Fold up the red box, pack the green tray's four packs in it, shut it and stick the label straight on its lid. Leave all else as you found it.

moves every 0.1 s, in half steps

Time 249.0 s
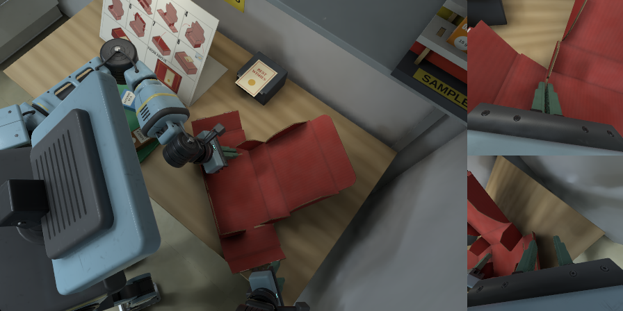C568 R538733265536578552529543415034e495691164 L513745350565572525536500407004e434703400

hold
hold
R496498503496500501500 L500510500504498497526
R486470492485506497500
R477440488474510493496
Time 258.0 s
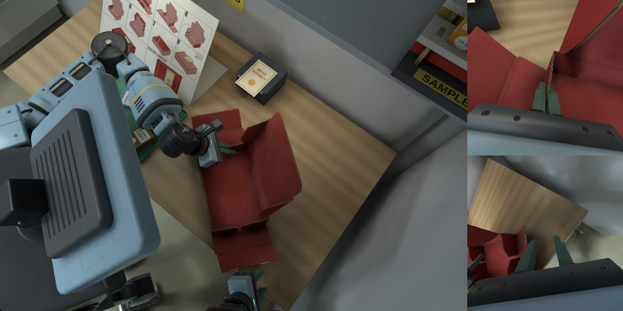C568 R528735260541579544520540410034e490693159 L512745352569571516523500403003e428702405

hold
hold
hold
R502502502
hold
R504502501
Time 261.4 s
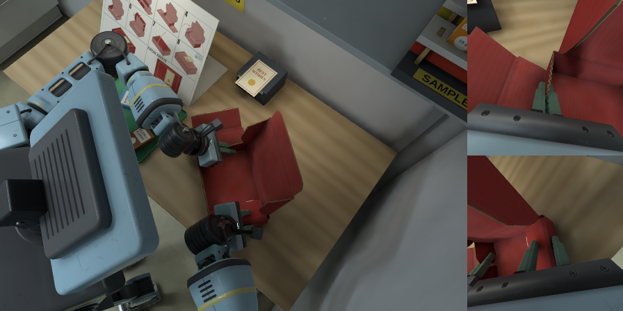C568 R520736298547584528520521404028e515678207 L512745353569571517523501403003e427702405

R502552498458498494490e506488576
R505548493471500487490
R507544493486500480500
R507528495495498487500
R505514495499498496482
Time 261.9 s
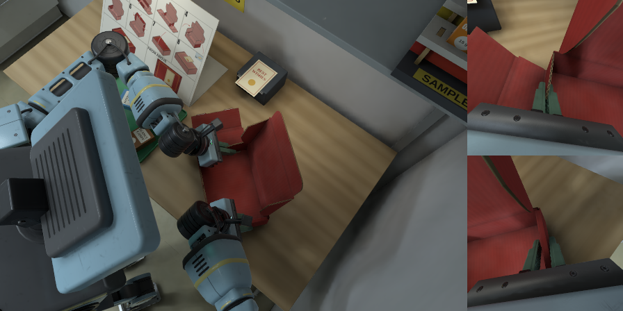C568 R521744297558581513521500402013e516677221 L512745353569571517523500403003e428702405

R505504495500500500500 L502518498
hold
hold
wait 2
R528504499500492500500 L508514490500492500500
R554504496500482500500 L515510481500482500500
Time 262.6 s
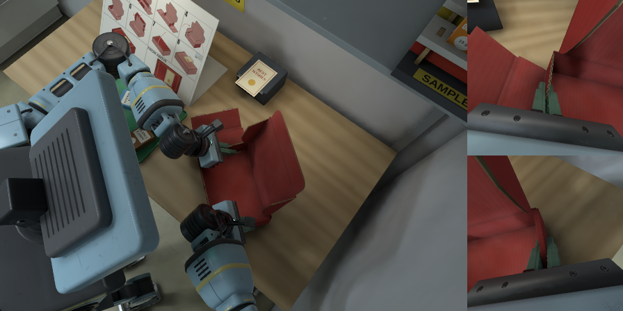C568 R522744296557581514524500403009e516677218 L512745353568571518525500403003e429702404

R568502491500478500500 L519510474500478500500
R566502492500478500500e495504452 L517510474500478500500
R564502496500478500500e494502458 L516510477500478498500
R560502497500480500500 L516510477500480498500
R540502494500488500500 L511510484
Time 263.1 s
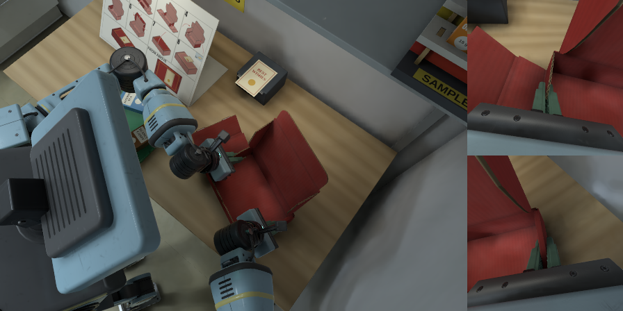C568 R539744295553581527545500411009e515679205 L516745347562571533547500411003e441704394

R516502497 L504510491502498500500
hold
hold
L496504499499502504511
L491496498494504511500
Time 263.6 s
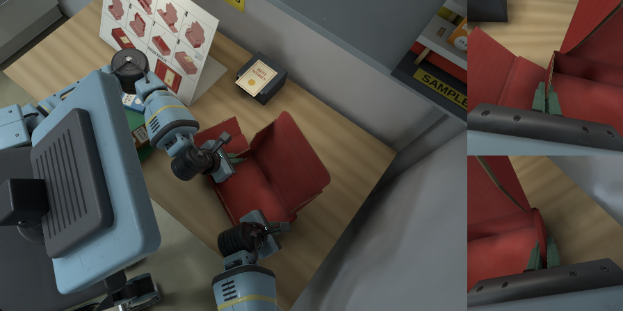C568 R541744295552581528547500412009e514679204 L517745346560573532547500412010e442704392

L489490498492504514500
L486480501493502516506e497478505
L474452493491500518500e500462502
L463422487490500520514e497450505
L459414500487500515500
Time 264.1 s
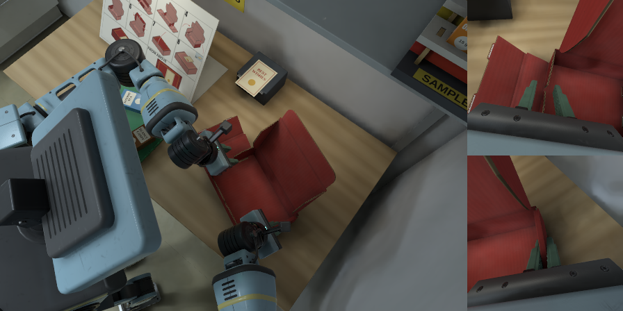C568 R541744294552581527546500411009e515679204 L510732344548584525546500411034e441696394

L466418523483500507500
L469432551482500499500
L475442570480500494500
L478468586482500491500
L478494590482500491500e405522559
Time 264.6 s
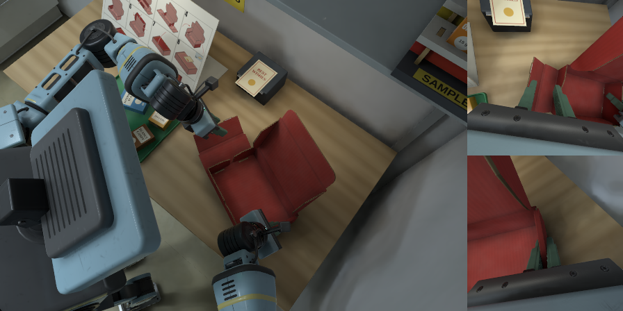C568 R541744294552581527546500411009e515679204 L502718361551585510545483413034e425693407

L480518587480500490500e400526552
L482538577480500490500e406538540
L489566551475500486500e414552529
L494582523473500485500e426554518
L498556509482500491500
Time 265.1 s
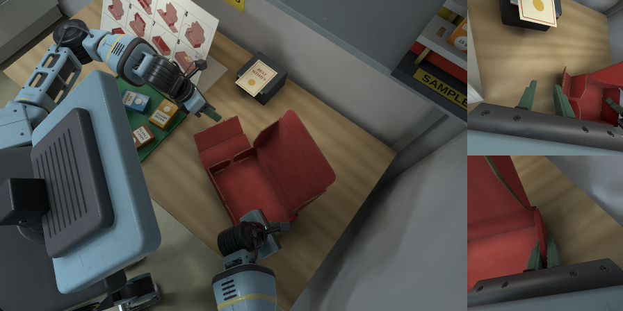C568 R541744295553581527546500411009e514679204 L498732376561579492542459419034e401704417

L498520502493500497500
hold
hold
L517500472486498492516
L534500445473498485518
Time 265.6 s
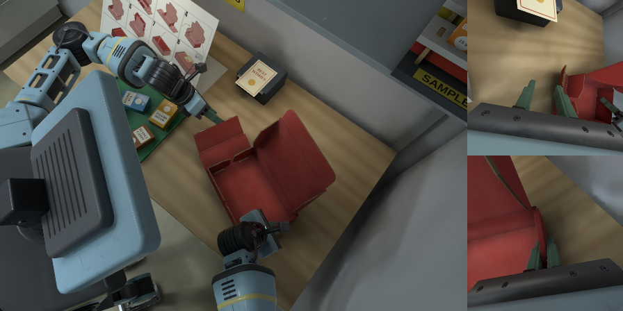C568 R541744295553581527546500411009e515679205 L501733372564575486540451423046e399707417

L539494436466500484500
L533486441468500484500
L531488439471500485500
L531488439475500486500
L531492441484500491500e536518485
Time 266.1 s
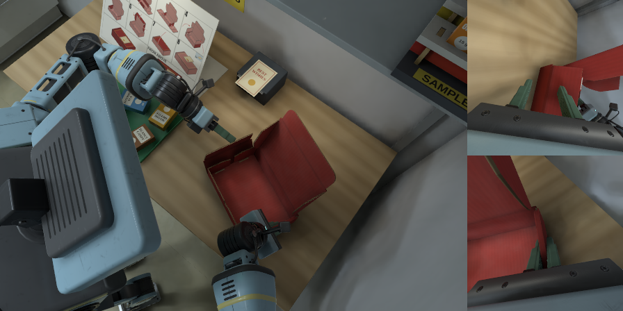C568 R541744294553580527546500411009e514679204 L510730355573560468532428439052e405714414

L528496446493500495500e542508484
L526500452e542502484
L523502459504502501497e545500481
L520504466516502507500
L515508471523500512500
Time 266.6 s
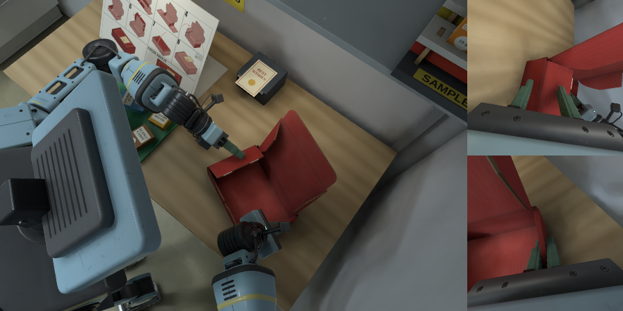C568 R541744294553580527546500411009e514679204 L516730344572563471533431435048e417715409

L509506482516500509500
hold
hold
hold
hold
L502514498525500514493
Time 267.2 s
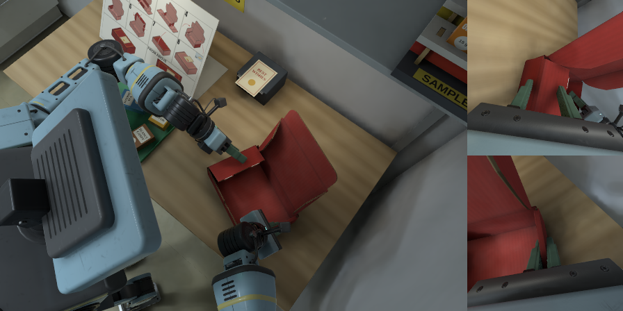C568 R541744294553580527546500411009e514679204 L516730343570567475536437431049e422713407

L502526500550502525483
L500532502559502531500
L498536502557502532487e570450450
L497540507548500527500
L498542509541500521490
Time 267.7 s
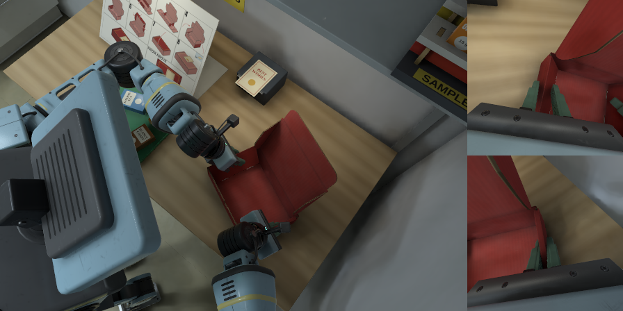C568 R541744294553580527546500411009e514679204 L516737344550585514546487412021e439701396

L497538515534500506492
L495538517525500493500
L495530517515498493500
L496516513506498499482
hold
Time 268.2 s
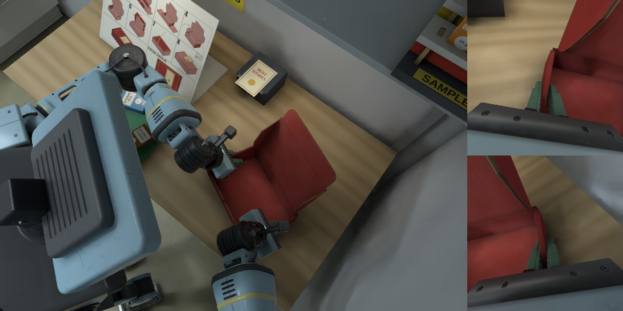C568 R541744295553580527546500411009e515679205 L515742345553580527546499411013e441701393

hold
hold
hold
hold
hold
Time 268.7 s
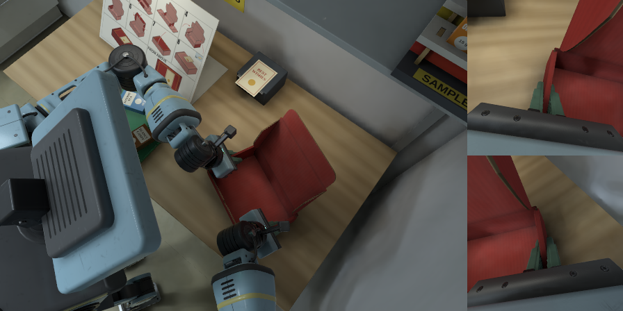C568 R541744295553580527546500411009e515679205 L515742346553581527546499411009e441701393

hold
hold
hold
hold
hold
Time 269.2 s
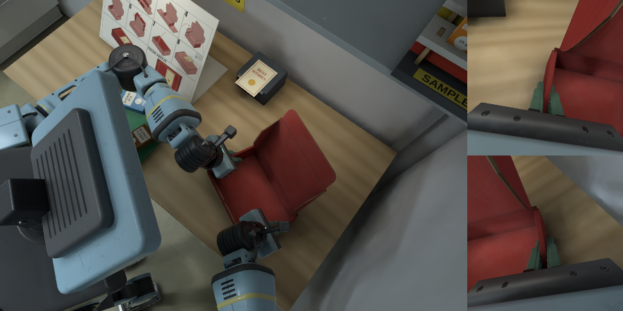C568 R541744295553580527546500411009e515679205 L515742346553581527546500411008e441701393

hold
R507502497497500493515 L502502508510500500516
R511502494493500485500 L503502514520500498500
R515504491490502480500 L501504518524500495500
R513502493490502478500 L501500514524502495500
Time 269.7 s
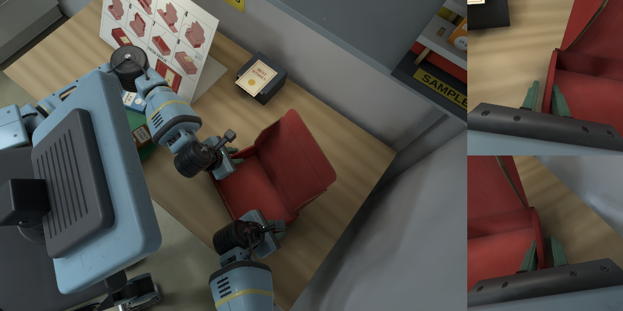C568 R542745294561575523545490411025e515679207 L516742348555575536545510411025e442700392

R509500494492500479500 L498500513521502494500e507488493
R507502493495500483500 L498502511517500495500
R507506493 L498506511509500496500
R507510493497502496500 L498510511
L498510511504498501500
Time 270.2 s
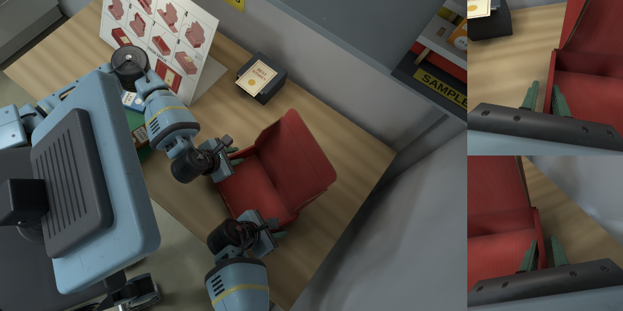C568 R543744294567570522546484412026e515679209 L516742348558570541544516411026e443699391

R507510493
hold
hold
R507512493 L498512509
R507514493 L498514509
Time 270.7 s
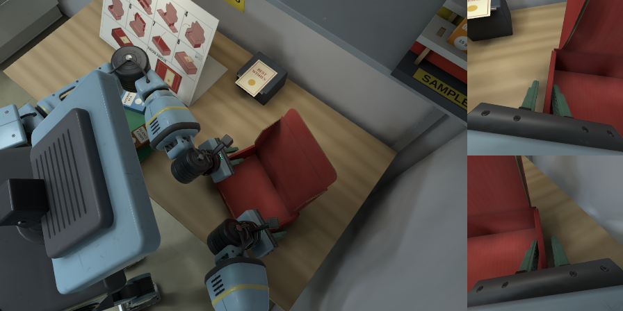C568 R543744294567570522546484412025e515680209 L516742348558570541544516412026e443699391

R507516493 L498516509
R507518493 L498518509
R507522493 L500522508
R505524495 L499526506
R506528497 L501528506
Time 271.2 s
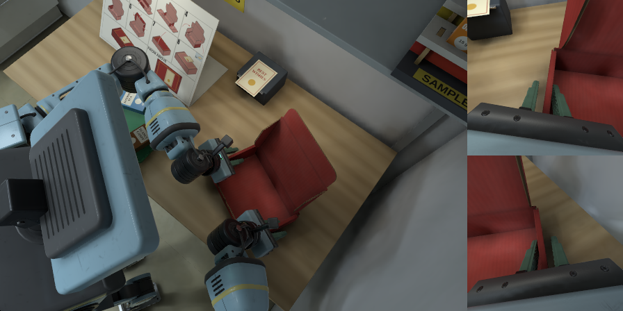C568 R543745294567570523545485412025e516680209 L516743348558570541544516411026e443700391

R504530497 L501530504
R504534499e504508511 L502532502
R502536502 L502536502
R502536502
L502534502
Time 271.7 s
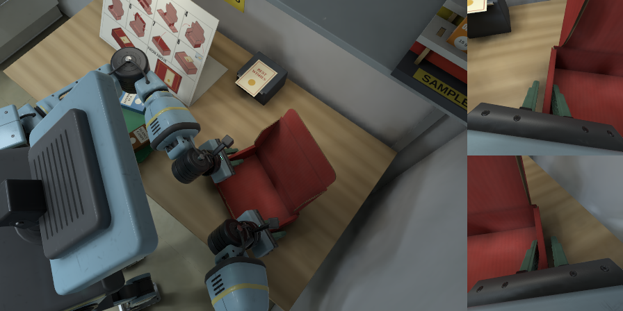C568 R542746294566571523546485413024e516680209 L516744348557571540543515411025e443700391

hold
hold
hold
hold
hold
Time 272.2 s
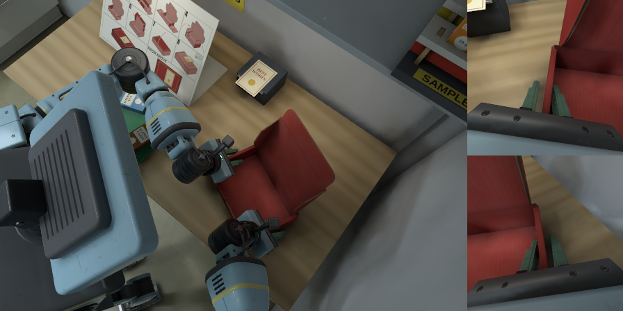C568 R542746294566572522546485413024e516680210 L515744348557572540543516411025e444700391

hold
hold
hold
R503510504508504498503 L506510499497496494500
R502494508512504508516 L507494497487496496515
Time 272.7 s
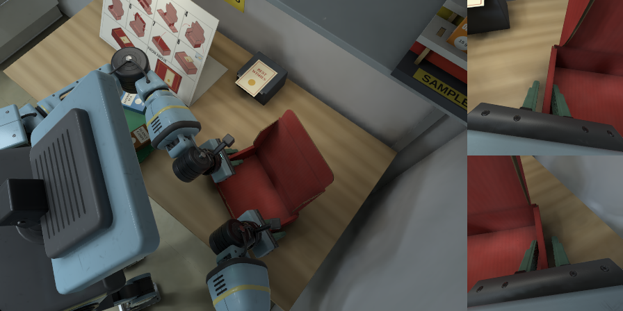C568 R542746294563574524546489412033e515680209 L516744347556574537544512411024e443701391

R500490510507504517500 L511488492482496503500e498492502
R496492513501504524500 L508492488478496514500
R491494516498502531500 L505494485476498521500
R492498514496502531500e499486516 L506498487478498523500
R496498509498502521500e500492510 L504500491487498515500
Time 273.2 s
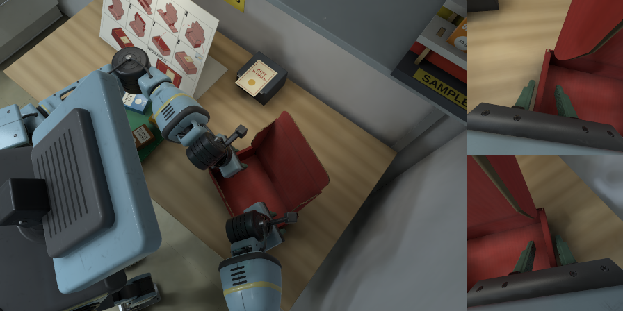C568 R541744298543588521545500411040e515678210 L518742344542588522545501411040e444700390

Re500498502 L502500498495500505500
hold
hold
hold
L500502500
R498500498
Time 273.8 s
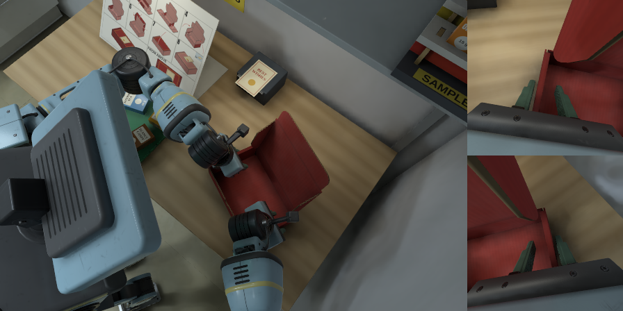C568 R541744298542588521545500411040e515678210 L518742344542588521545500411040e444700390

L500504500
hold
L500502500
hold
hold
R490480490498498502490 L475462497498500502490
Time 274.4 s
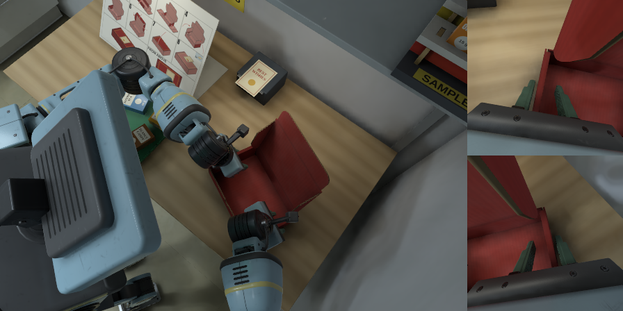C568 R540744297542588521545500411040e515677210 L517742344541589521545500411039e444700390

R480458479499498504500 L450428495497500507500
R475448474499500504500 L434420507494498513500
R476452472497500505500 L427436524490496520540e469464530
R481456467496500509500e486476470 L423464545491488516540e454478546
R487460462494500513500 L419490558496480509540e442494550
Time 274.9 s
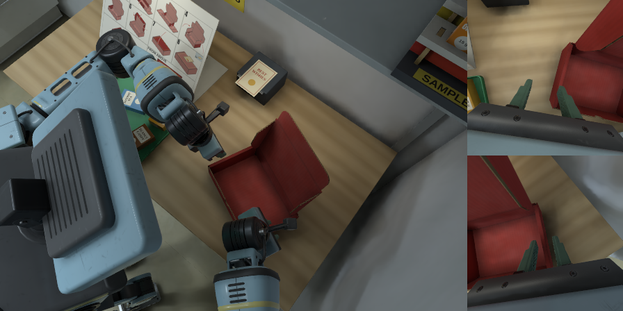C568 R534731289536591519545501411030e512672202 L498726350530594517550500414058e436692398

R493466454492500514500 L416504563499474504527e431492554
R500474449492500514500 L415510565498470502500e421484554
R508478446494500511500 L415512567498470502500e418488548
R511482443495500507500 L415512567499472504500
R511486443497500505500 L417512565499472504500
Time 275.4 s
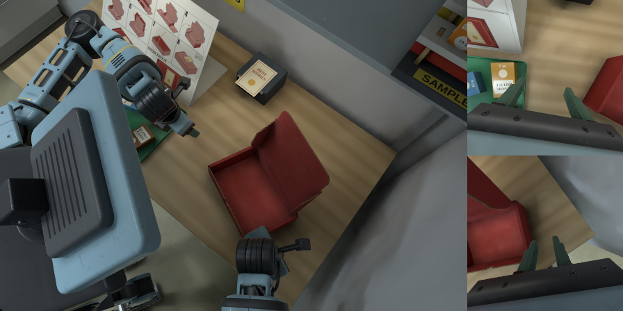C568 R536724275527595514546500411030e508671192 L475729368523595523571500430078e415690411

R514484444497500507500 L417512565498472502500
R515484442497500507500 L415512567500470502500
R512486447497500505500e487520466 L422510562500472502500
R508492466e494518481 L452506538498484502500
R504498489498500502500
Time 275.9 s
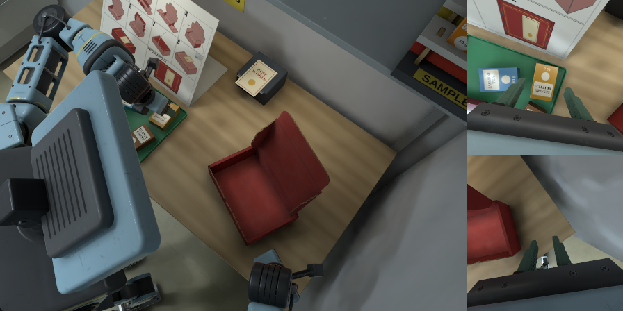C568 R538721263524596513546501411030e504675182 L458731381517595526584500446078e393693418

hold
L502502500
hold
R498500502 L498500502
R499500506 L499500504 B499498500
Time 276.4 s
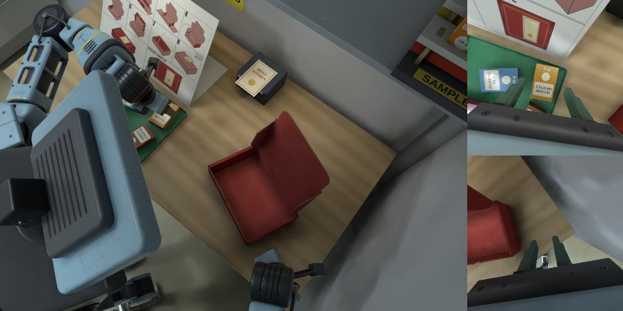C568 R539721263523597512546501411030e505675182 L458731382517595526584500446078e393693418

R500500510 L498500509500498500500 B499496499
R498500511 L496500509 B499495498
R498502513 L496500511 B499495498
R499502518 L495500517 B498494498
R498500523 L494500520 B497492497
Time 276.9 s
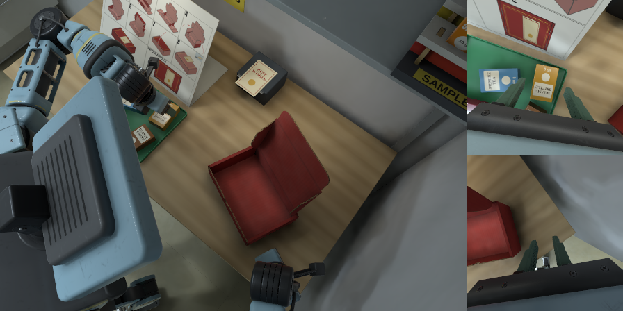C568 R539721263523597512545501411030e506674182 L458731382517595526584500446078e391694416

R497498525500498500500 L494500520500498500500 B497491497
R497500525 L492500522 B497490497
R497500529500498500500 L491500526 B497489497
R498500533 L491500528500498500500 B496488496
R497500535500498500500 L491500528 B496488495
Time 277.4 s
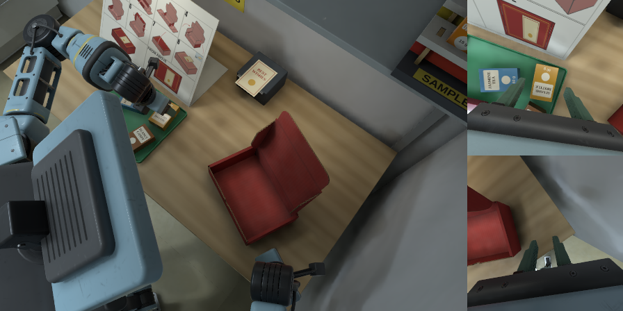C568 R539721263523597512545500411030e508673181 L458731382516595526584500446078e387694411

R497500535 L490500531502498500500 B496487495
R497500537500498500500 L488500535 B496486496
R498500541e509488535 L488500535500498500500 B495485496
R496500542500498500500e507486537 L488500533 B495485495
R494498542 L486500535500498500500 B495484494
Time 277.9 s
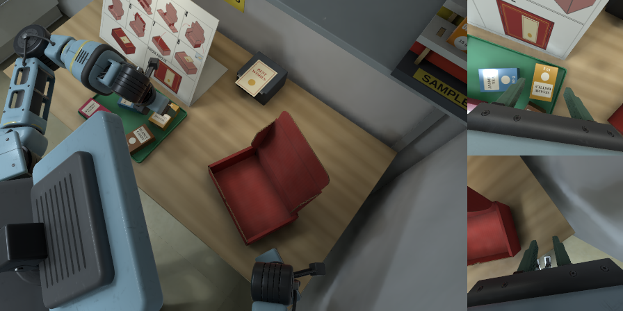C568 R539721263523597512545500411030e511670181 L458731382517595526584500446078e382695403

R496500542500498500500 L487500537 B495484494
R496500544 L487500537500498500500 B495484495
R496500544502498500500 L487500539500496500500 B495484495
R495498546 L487500539 B495484495
R496500544500496500500 L487498537 B495484494
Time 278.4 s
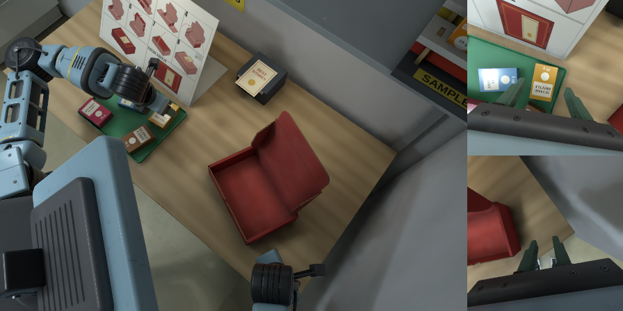C568 R539721263523597512545501411030e512669180 L458731381517595526584500446078e379696394

R496500544 L487500537500498500500 B495484495
R496500542e501490538 L489500537 B495485495
R496500542500498498500 L488500535500498500500 B496485495
R496498542 L488500535502498500500 B496485495
R497502537500498500500 L488500533502498500500 B496486495
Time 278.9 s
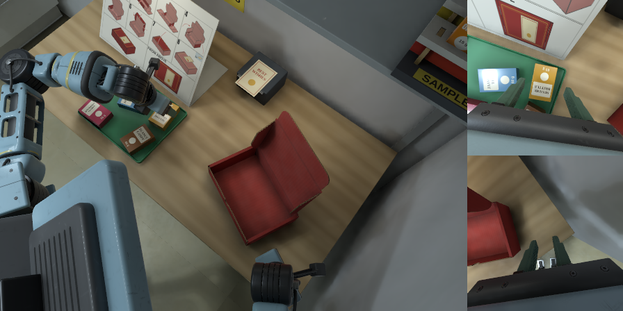C568 R539721263523597512545500411030e513668180 L458731382517595526584500446078e376696384

R497500535 L490500531500498500500 B495487495
R497500535502498500500 L490500531 B496488496
R496500533 L489500529500498500500 B496488496
R497500529500498500500 L493500526 B497489496
R497500525 L494500522500498500500 B497490497
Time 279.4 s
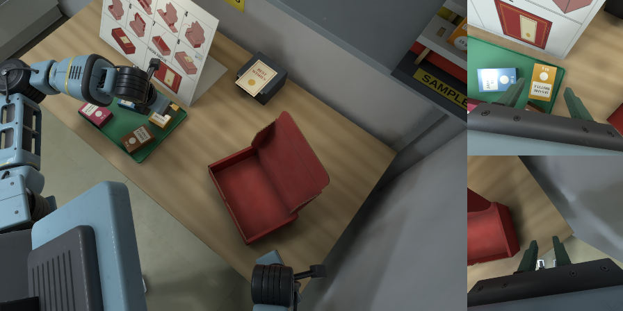C568 R539721262523597512545500411030e513668179 L459731381517595526584500446078e375696377

R499500525500498500500 L492500520 B497491497
R498500523 L492500520 B497492497
R497500519 L495500517 B498493498
R499500515 L496500513 B499494499
R500500512 L498502511500498500500 B499496499
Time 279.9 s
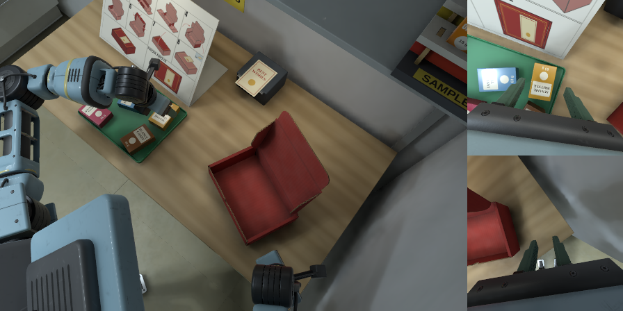C568 R539721262523597512545500411030e512669179 L459731381517595526584500446078e374696372

R500500508 L497502507 B499497499
R497500507 L497500505
Re496492503
hold
hold
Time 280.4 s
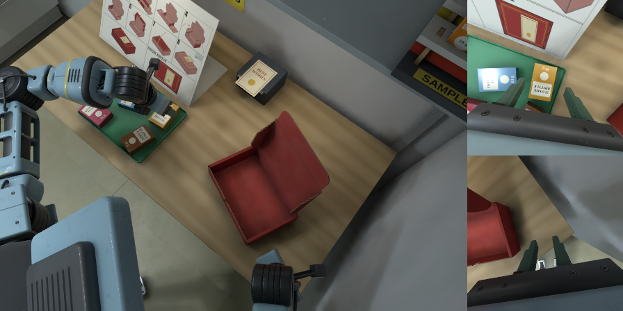C568 R539721263523597512545500411030e512668179 L458731381517595526584500446078e374696372

hold
L500504500
L498530500500498500500
L496556501
L498560500500498500500
L498550498
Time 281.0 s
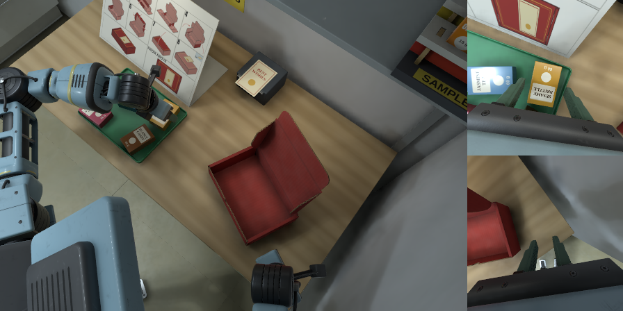C568 R539721263523597512545500411030e512668179 L458739381516595526585500447078e373697371

L500528498
hold
L500500500
L500498500500500500466
hold
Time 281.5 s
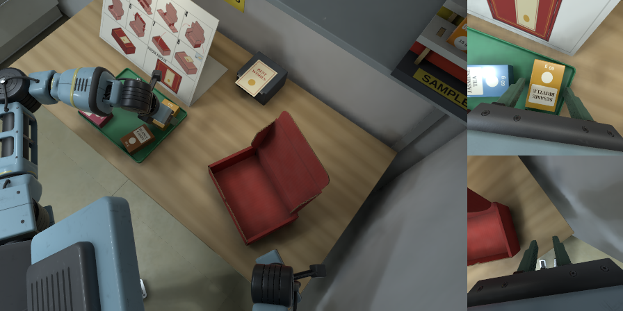C568 R539721263523597512545500411030e512668179 L458744381516595526585500447077e372697371

L500500500
hold
hold
hold
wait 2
L506460497
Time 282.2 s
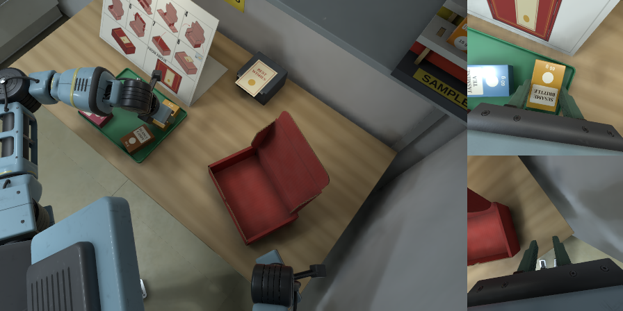C568 R539721262523597512545500411030e512668179 L458744381516595526585500447054e372697371

L515424491500502500500
L536426475500512500500
L557450459500522500500
L575470445500528500500
L584482437500530500500e583498507
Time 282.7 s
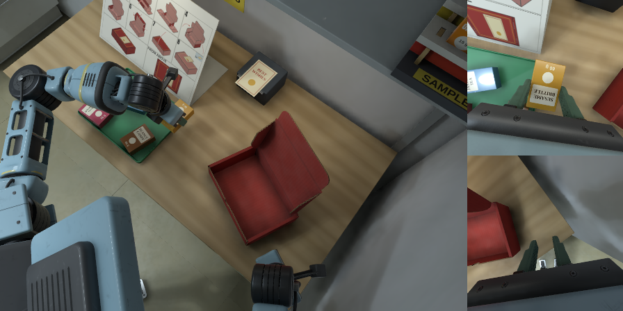C568 R539721263523597512545500411030e512668179 L472729371520595523575500434054e385697373

L585486435500532500500e584494502
L585486435500532498500e587492496
L583488431500532498500
L580488430500530498500
L576492427500526500500
